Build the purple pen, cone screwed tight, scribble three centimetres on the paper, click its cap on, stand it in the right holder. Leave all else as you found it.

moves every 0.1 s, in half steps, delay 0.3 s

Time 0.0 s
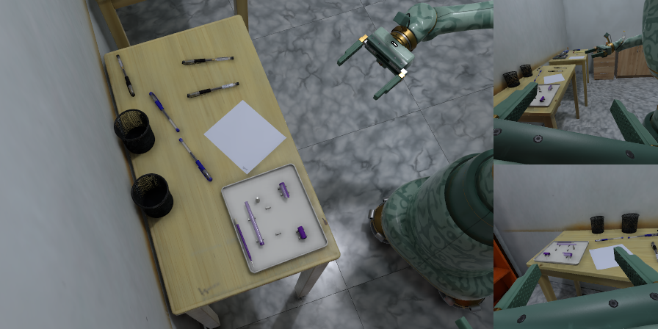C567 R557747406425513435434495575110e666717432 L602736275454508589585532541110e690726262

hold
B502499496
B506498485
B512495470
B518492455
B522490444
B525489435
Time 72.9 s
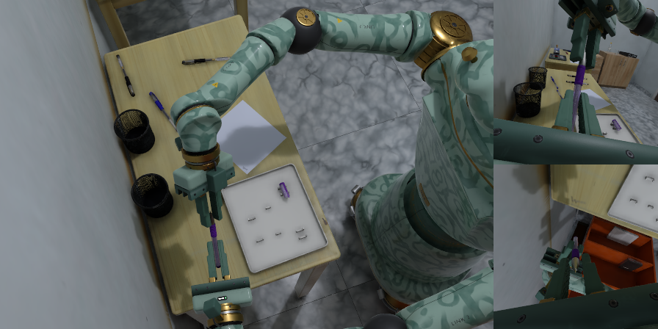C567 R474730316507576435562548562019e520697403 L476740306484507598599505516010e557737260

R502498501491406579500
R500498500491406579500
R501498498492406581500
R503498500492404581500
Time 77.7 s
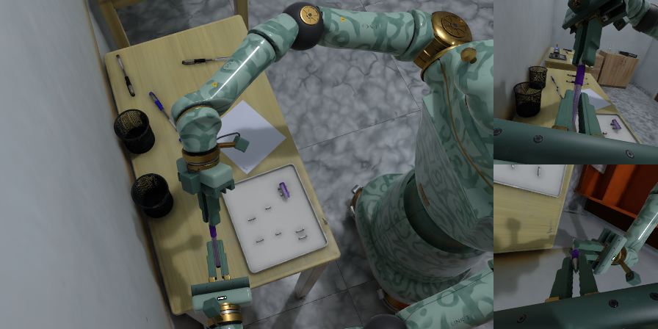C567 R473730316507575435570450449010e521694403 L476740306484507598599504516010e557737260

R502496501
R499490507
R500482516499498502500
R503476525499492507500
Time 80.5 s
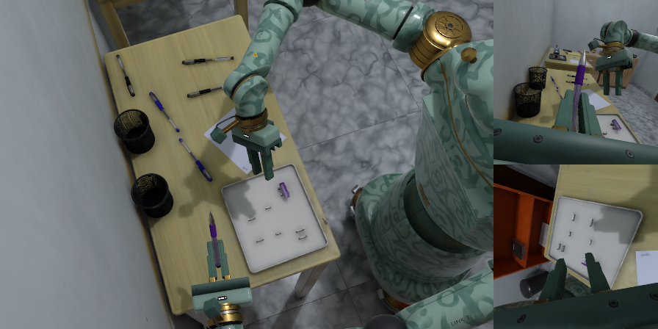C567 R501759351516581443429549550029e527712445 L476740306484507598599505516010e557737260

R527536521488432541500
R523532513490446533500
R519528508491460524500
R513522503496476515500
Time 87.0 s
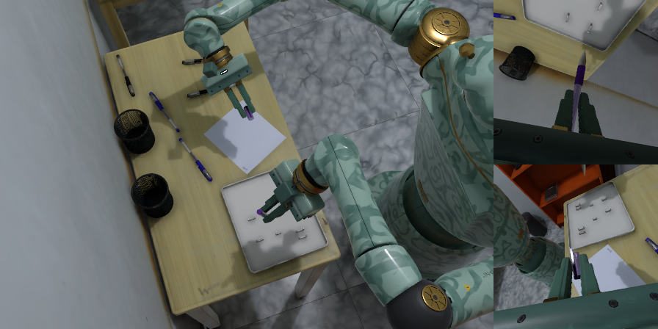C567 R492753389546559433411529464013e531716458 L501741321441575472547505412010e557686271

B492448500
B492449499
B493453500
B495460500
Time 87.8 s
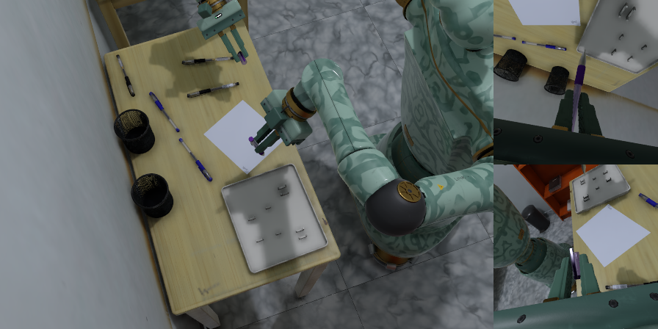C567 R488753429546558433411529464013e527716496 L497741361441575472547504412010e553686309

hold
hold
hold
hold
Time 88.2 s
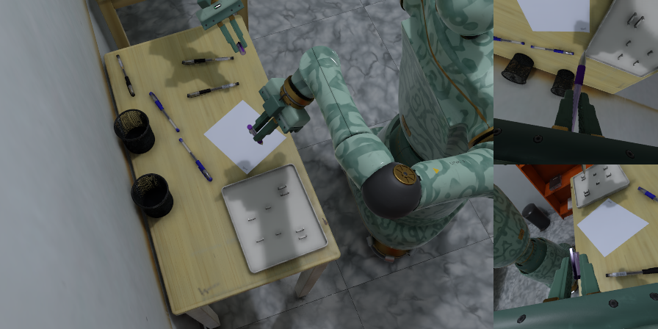C567 R488753434546558433411529464013e527716502 L496741366441575472547504412010e552686314

hold
L499506507
L496516518
L491532534
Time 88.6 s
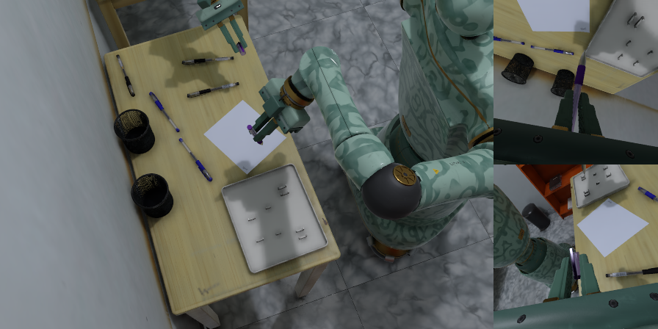C567 R488753434546558433411529464013e527716502 L496741366441575472547504412010e552686314

L490546548
L486558560
L483566566e477530571
L486568560502502501500
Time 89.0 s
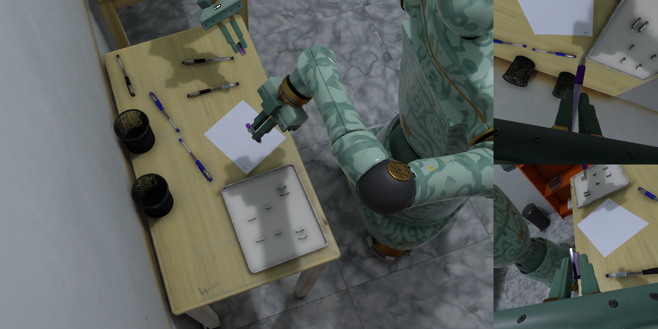C567 R488753434546559433411529464013e527716502 L495745369441575472547504412010e550688318

L490562548
L494552531
L498540516
L501526506
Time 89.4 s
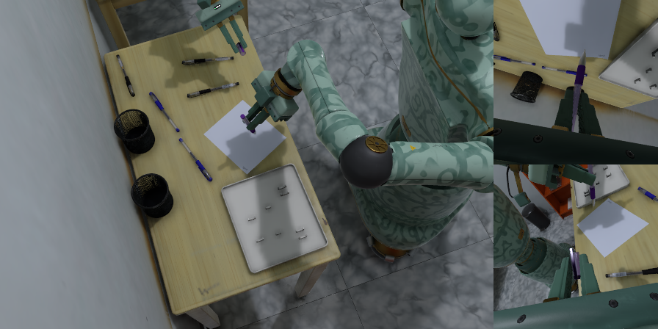C567 R488753434546559433411529464013e527716501 L492758382441575471547504412010e545695332

L502516501
hold
L503502500
hold
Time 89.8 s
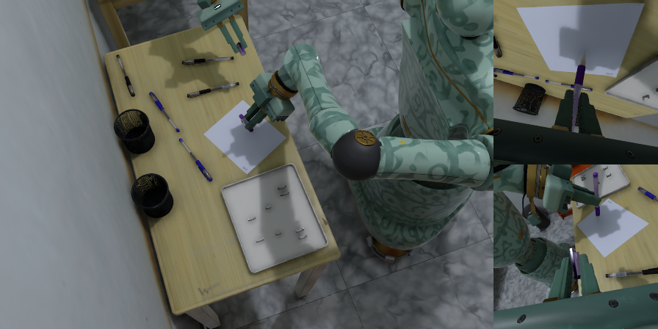C567 R488753434546559433411529464013e527716501 L491767386440575472547504412010e544701337

hold
L500500500
L500502500
L500504500
L503504500e501492506
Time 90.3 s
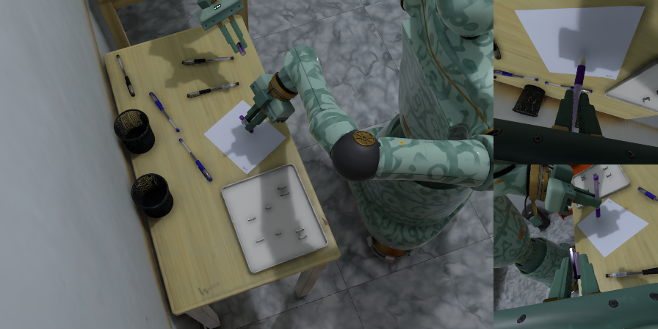C567 R488753434546558433411529464013e527716501 L491768386440575472547505412010e544702337

L503504500e502488507
L502502501
L500502500
L500504500
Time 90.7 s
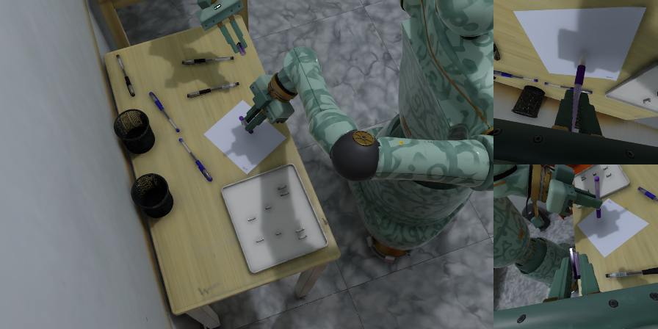C567 R488753434546558433411529464013e527716502 L491769386440575472547505412010e543702337

L500504500
L503502500
L503502500
L500504500
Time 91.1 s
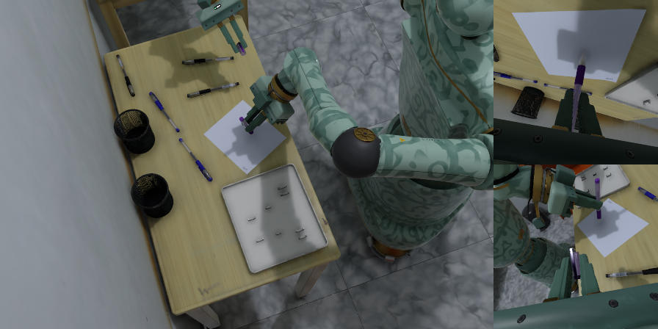C567 R488753434546558433411529464013e527716501 L490770386440575472547504412010e544701338

L500504500
L503498500
hold
L500500500
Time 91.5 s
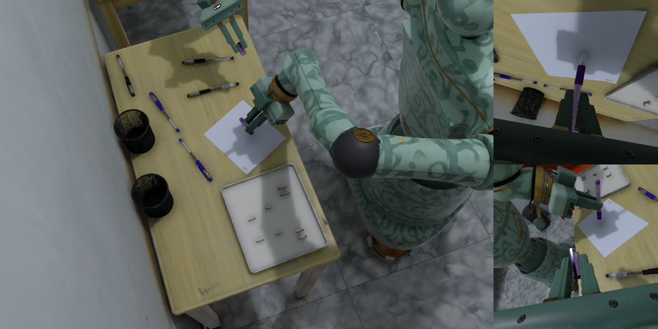C567 R488753434546559433411529464013e527716501 L490771386440575472547505412010e544702338

hold
hold
hold
L498500496
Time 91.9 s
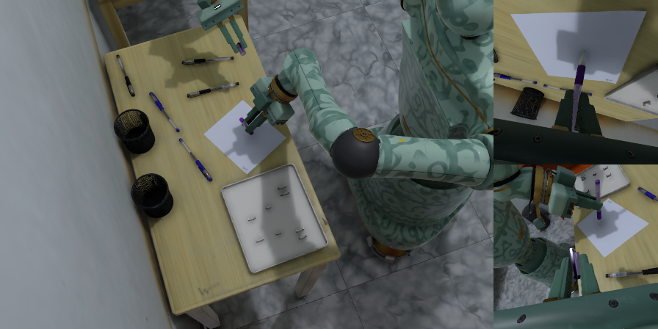C567 R488753434546558433411529464013e527716501 L491771386440575472547505412010e544702338

L495500491
L490502490
L488502493
L487500494
L485500493
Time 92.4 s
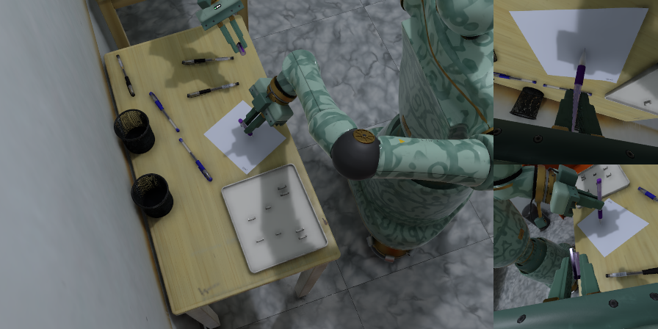C567 R488753434546558433411529464013e527716501 L490771385440575472547505412010e544702337

L487500490
L492500488
L493500487
L493502487
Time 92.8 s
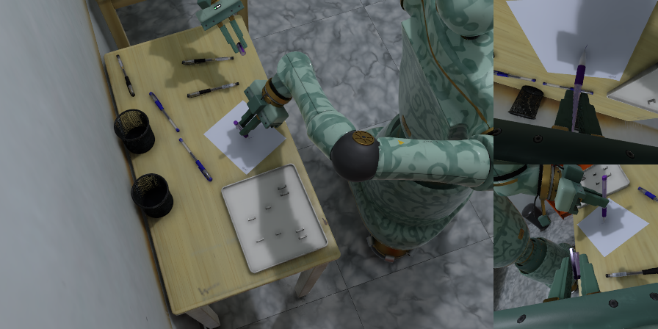C567 R488753434546558433411529464013e527716501 L487771384441575472547505412010e543702337

L490500490
L488500493
L491492495
L501484506
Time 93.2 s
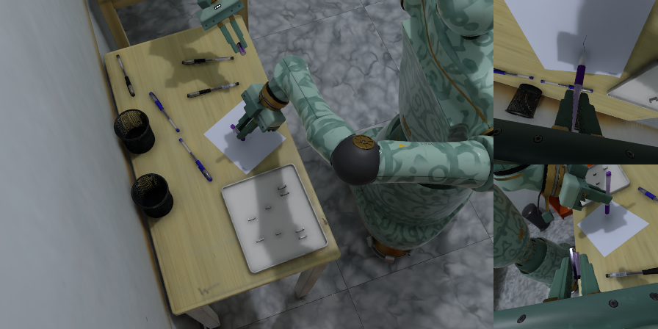C567 R488753434546558433411529464013e527716501 L485771381440575473547505412010e543703335

L523480541
L541484574
L534490560
L514496524
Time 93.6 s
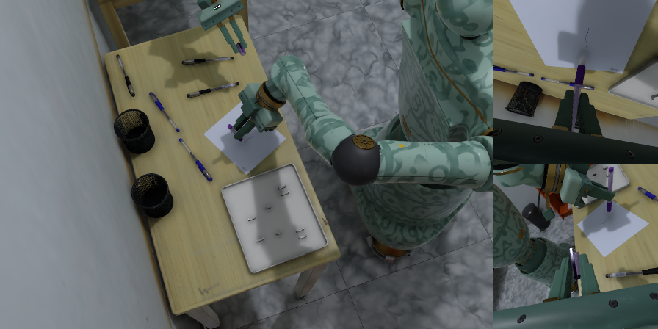C567 R488753433546558433411529464013e527716501 L484769382440575472547505412010e544702335

hold
hold
hold
hold
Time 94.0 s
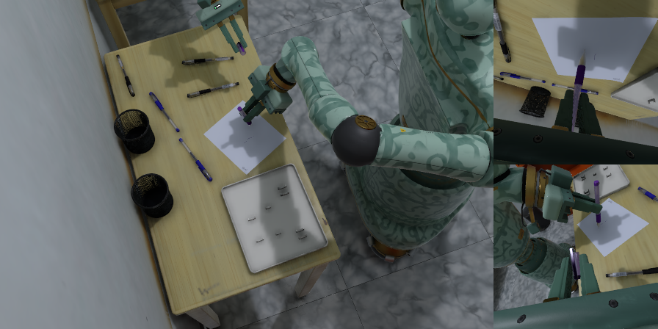C567 R488753434546558433411529464013e527716501 L489768391440575472547504412010e544700343

R503498492 L501488498
R506496482 L502476497504498501500
R512492466 L509462489516490502500
R516488451 L516452480528482504500
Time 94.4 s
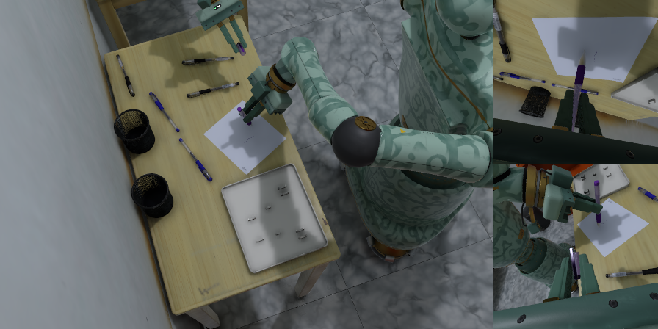C567 R488753434546558433411529464013e527716501 L489768391440575472547504412010e544700343

R518486435 L523444467543472504500e507492414
R520486427 L531444458556464503500
R521486422500502500500 L535444449567456502500
R522484423 L541446445572452499500
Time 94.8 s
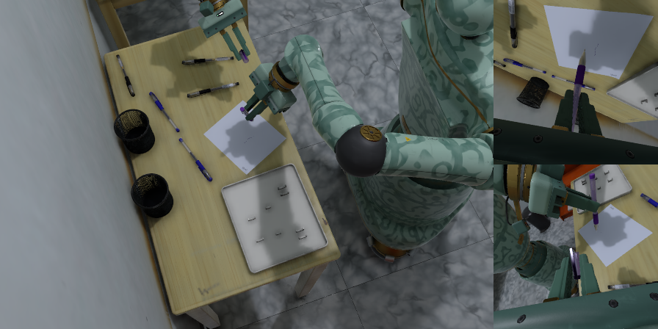C567 R490751425546559433411529464013e526716500 L492759389441578478554518418010e545697337

R522484428 L542448444572450493500
R521484432 L539450444570450489500
R520484439 L534454453564456487500
R518484445e488490473 L529462460553462488500
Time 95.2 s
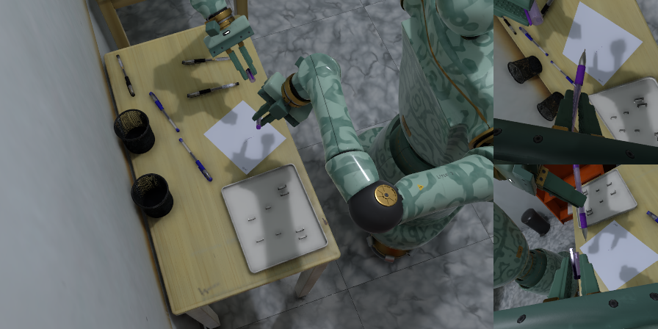C567 R494748409546559433411529465013e522716494 L499748378444583500574550456010e549699312

R516484454 L522472472537472489500
R513488464 L514482483523484493500
R509492476 L506492492511492496500
R506494487
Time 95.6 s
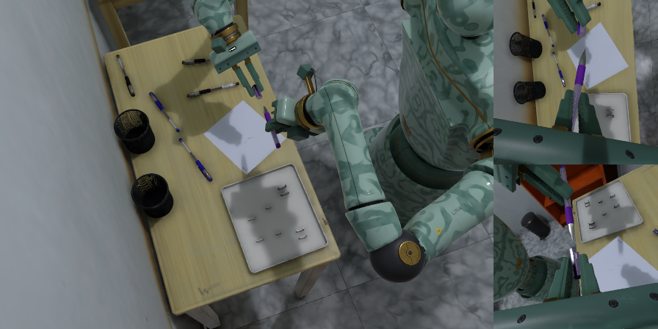C567 R497745397546559433411530465013e519715488 L506739369448583519585553503010e558708293

R503494492 L502498501
hold
hold
hold
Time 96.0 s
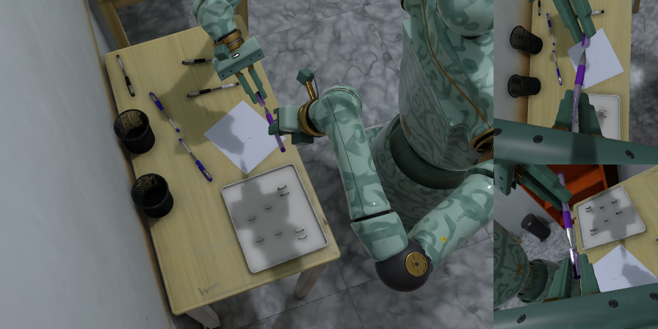C567 R499744392546559433411530465013e518715485 L507738367449583522586550511010e560710289

R504496498503504500500
R507494495506508499500
R509492489504506501500
R508494486
R507494485
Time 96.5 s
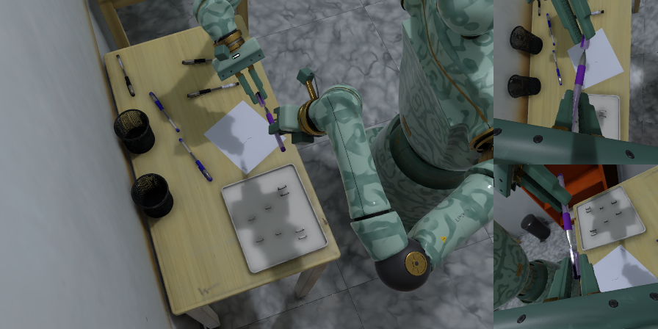C567 R499744391545559433411530466013e518714484 L507737367449583522586550511010e560710290

R506494487
R504496488
R503498492
hold
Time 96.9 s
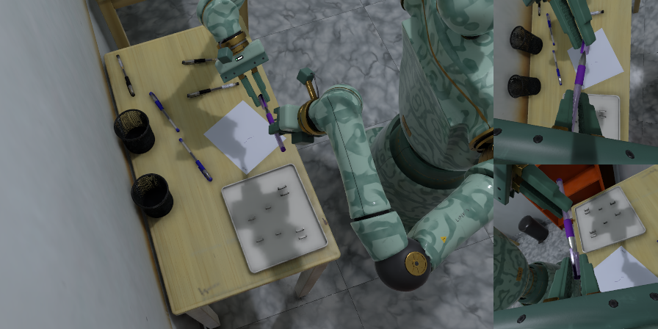C567 R500742389544560433410531469013e517713483 L507737367449583522586550511010e560710290

hold
R502496497
R503494492501500498500
R503496492502498491500
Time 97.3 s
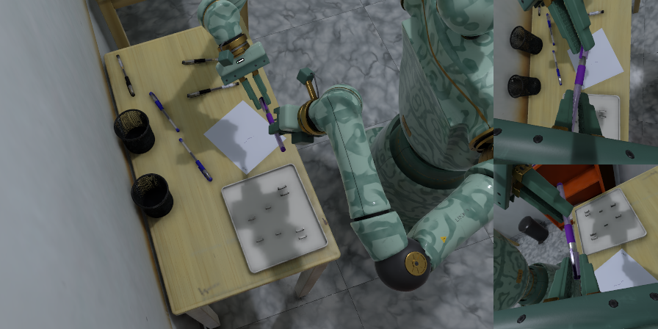C567 R501742387544560433410530469013e517713482 L507737367449583522586550511010e560710290

R504498495504494485500
R502498497506494479500
R502498497507494478500
R502498497507494478500
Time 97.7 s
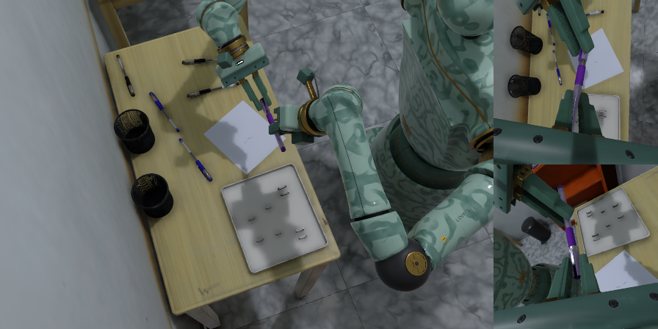C567 R501742386547559434412534468013e516713481 L507737367449583522586550511010e560710290

R502498497507494478500
R502498497506494477500
R502498497507494478500
R504498495505496484500
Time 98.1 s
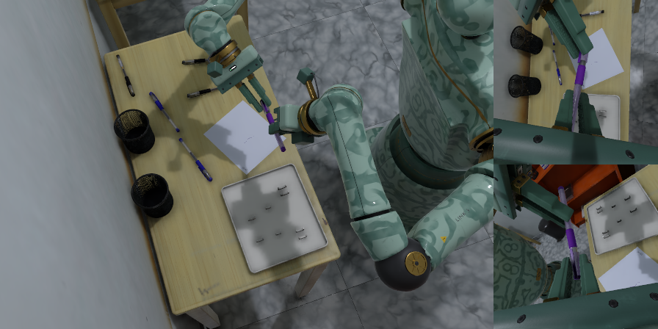C567 R501741385559554439420549466013e515713474 L507737367449583522586550511010e560710290

R503496492503496490500
R505496491
R503496490
R506496489
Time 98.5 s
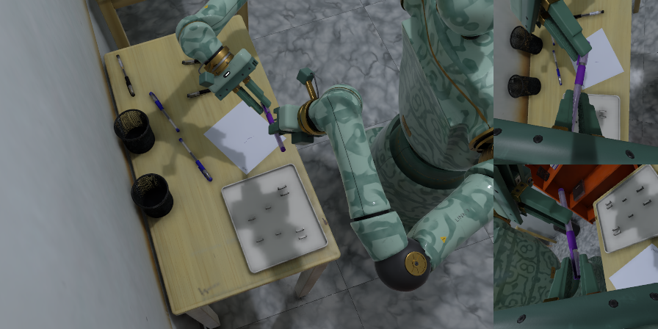C567 R501741384568547444429561465013e513714468 L507737367449583522586550511010e560710290

R507494488
hold
hold
R504498498
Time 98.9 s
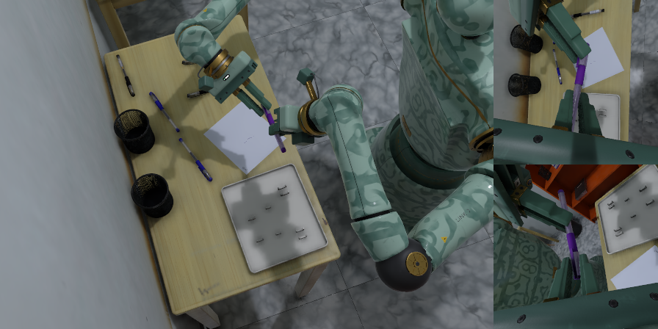C567 R502741383569546445430562465013e513714465 L507737366449583522586550511010e560709289

R502500504
R501500506
R501500506
R501500506
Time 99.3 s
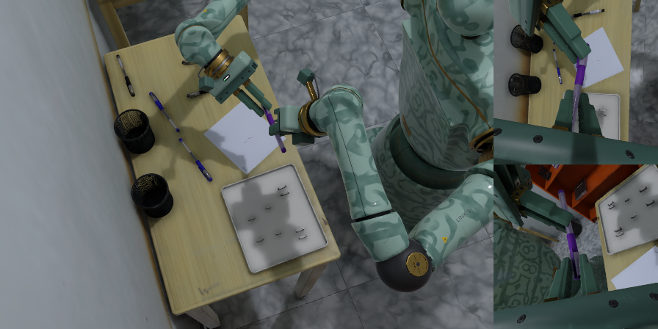C567 R502740383569546445430562465013e513714465 L507737366449583522586550511010e560709289

R500500503
hold
hold
L501498498500500500525
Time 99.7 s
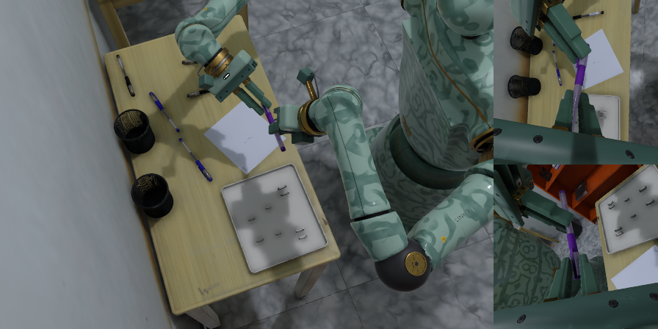C567 R502741384569546444430562465013e513715466 L507737367449583523586550511010e560710290

R502498501
hold
hold
hold
hold
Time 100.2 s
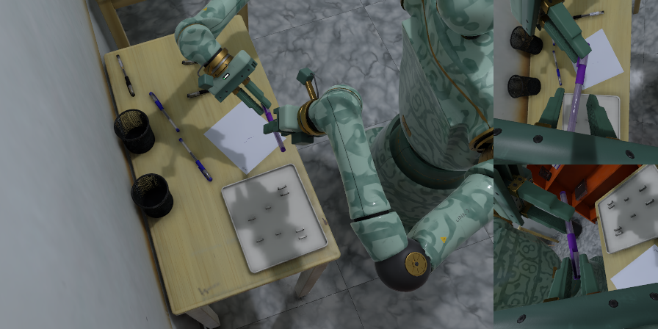C567 R501741384569546444430562465013e513715466 L507737367449583523586550511035e560710290

hold
L507492498
L512484494
R500496503 L520470488
R498494509 L527460478
R491492518499500507500 L534452460
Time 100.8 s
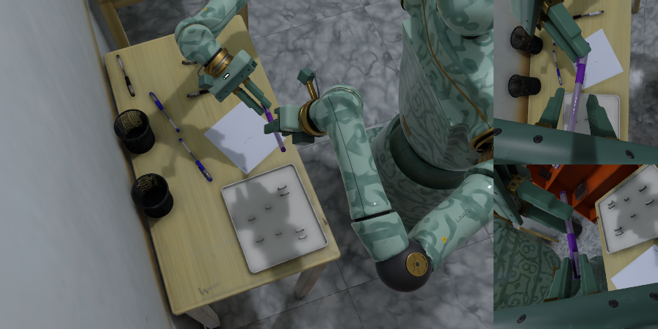C567 R501741384569546444430562465013e513715466 L508736367449583523586550511035e560710289

R481490524499500514500 L536450445
R467486522495500529500 L537452427e555492449
R455486518492498542500 L535458418
R443490508492494558500 L532466421
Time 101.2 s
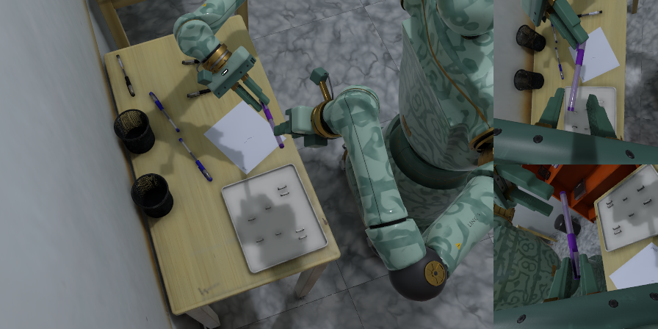C567 R500740386568548444428560464013e513714467 L513728360449583523586550511035e565706285

R433492501492492568500 L525472433
R428494494496490573500e507458501 L519480451
R425494494499488576500 L512488469
R425492494506486576500 L506494487
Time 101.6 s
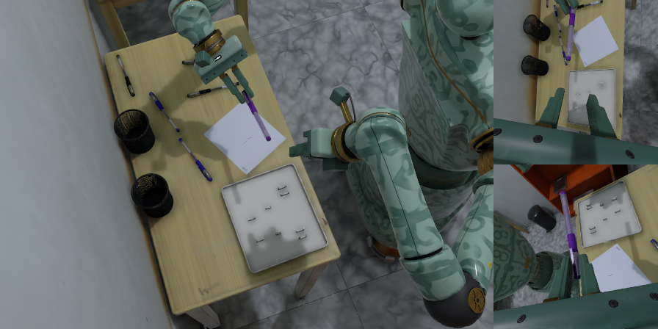C567 R490738389550565443414531460013e514708470 L520720345449583523586550511035e577704275

R425490494509484576500 L502498497
R427488493514482575500
R427488496520482572500
R427486496525480571500
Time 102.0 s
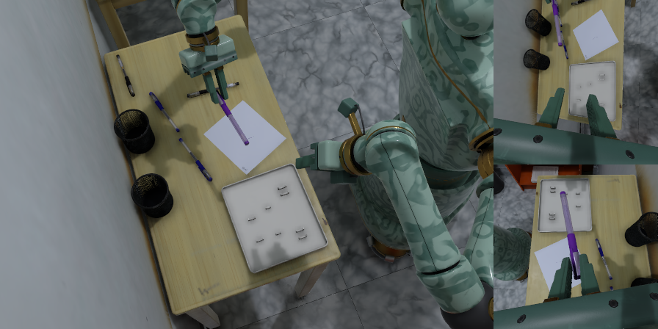C567 R474737388514584448414484452013e515700469 L522718339449583523586550511035e584704271

R427484496529480569500
R427484496535480569500
R428482497539482564500
R430480498543484562500
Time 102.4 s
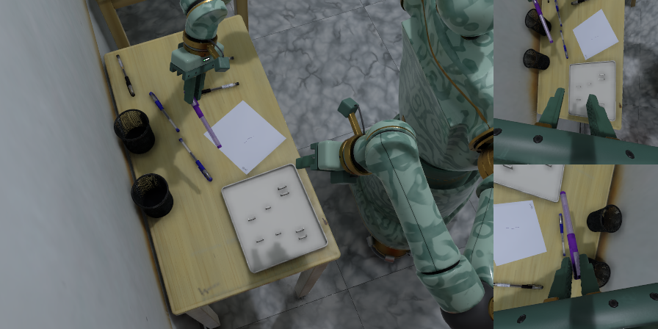C567 R459735388475589461438455436013e516694466 L522718339449583523586550511035e584704271

R430480498548486561500
R430480498552488557500
R433480498555490553500
R440484498552494547500
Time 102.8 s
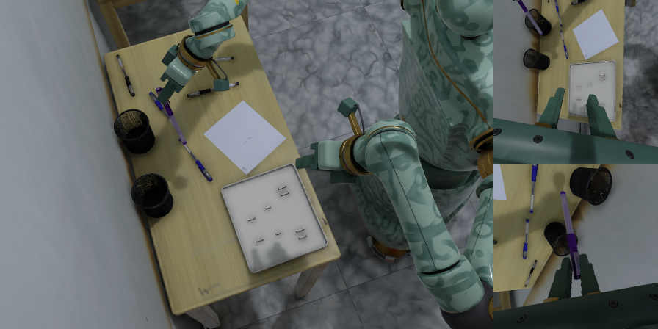C567 R443731388441579481469456416013e517689458 L522718339449583523586550511035e584704271

R448492497547496540500
R463502499538498530500
R476508499527500521500
R488512498514500511500
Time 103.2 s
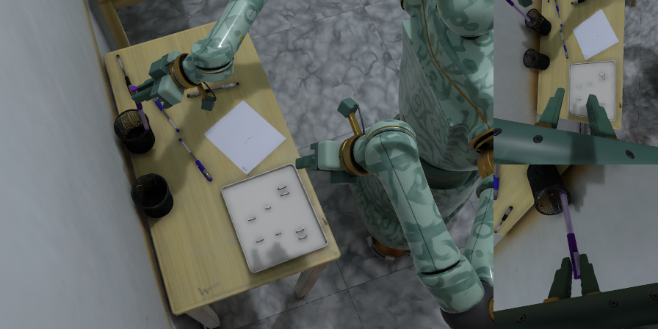C567 R430728388418557503485484402013e519687444 L522718339449583522586550511035e584704271

R496512499
hold
R502502501
hold
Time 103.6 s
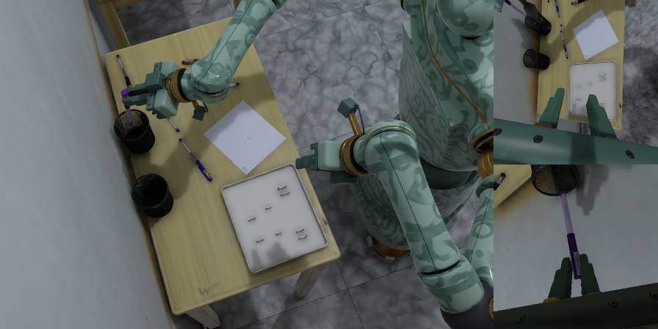C567 R425730388411545511487499401013e519690436 L522718339449583523586550511035e584704271

hold
R502508501
R502520501
R501540498
R501556498
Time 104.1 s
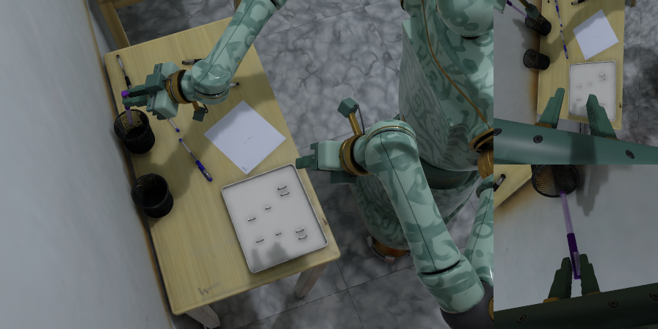C567 R425731388411545511487499401013e519691436 L522718339449583523586550511035e584704271

R501564498
R503568500
R504566498
R502560497
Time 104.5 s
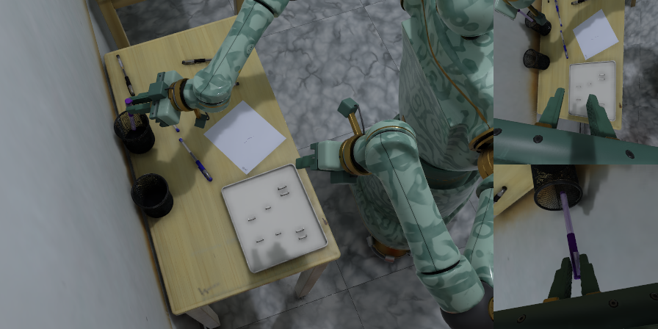C567 R425740388411545511487499401013e518695435 L522718339449583523586550511035e584704271

R501544498
R503530500
R502512501
R502504501
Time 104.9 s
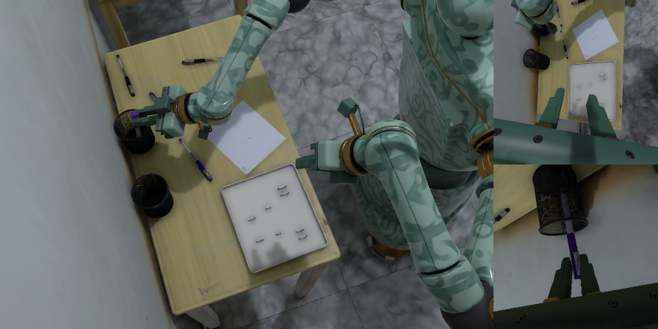C567 R425754387411545512487499401013e517702433 L522718339449583523586550511035e584704271

hold
hold
hold
R502500501
R502504501
